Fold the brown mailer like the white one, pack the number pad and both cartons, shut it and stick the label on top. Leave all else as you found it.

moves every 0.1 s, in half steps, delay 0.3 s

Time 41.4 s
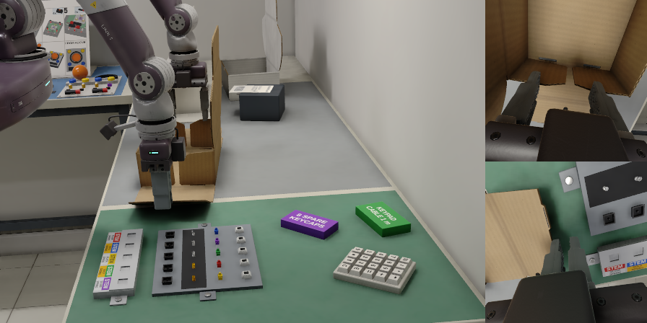C521 R460620513500600499498499400012e419509524 L464611612501600500400501504066e420501622

R499486547502500500505
R500496553
R501498550500500500511
R500494542
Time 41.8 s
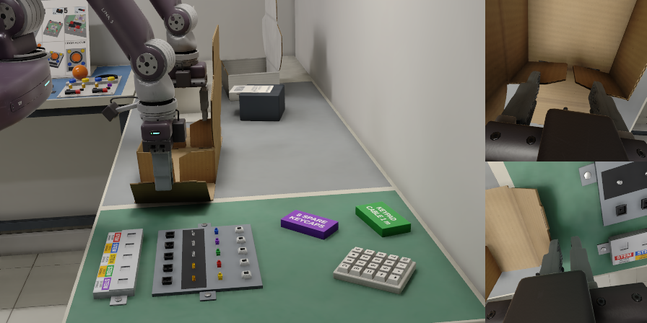C521 R460614520500600499498499400019e417504528 L464611612501600500400501504066e420501622

R499488535502500500510
R501478532
R501472532502500502514
R501472534508500501500
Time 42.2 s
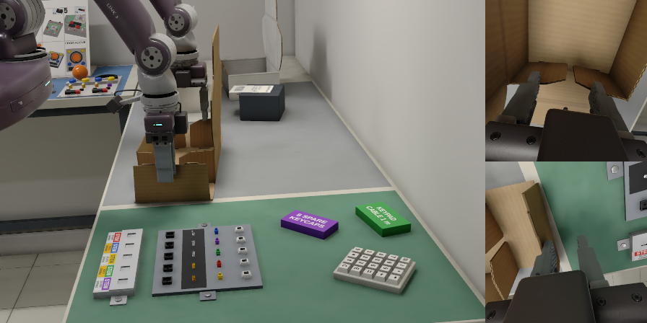C521 R460614529500600499498499400040e417503533 L464611612501600500400501504066e420501622

R502478538516500500514
R500488542522500499500
R501498544526500500511
R501508546530500500500
